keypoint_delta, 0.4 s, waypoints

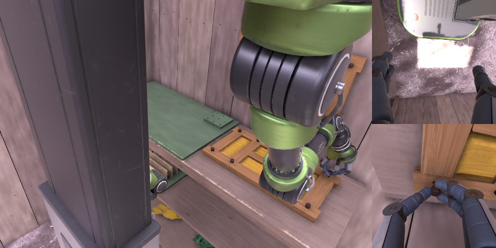R 591 671 741, 14 97 21, -88 2 48, 5, tips 0 -11 145, 12 10 146, -12 11 146. L -158 956 656, -12 98 -13, -68 -17 -71, 126, tips 0 75 145, 12 -74 147, -12 -74 147. Base. Camera 1574, 3 54 84, 100 -5 0

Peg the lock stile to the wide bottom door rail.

R500508499496500503504500498t500513494i500489495m500488495 L500500500 B500500500
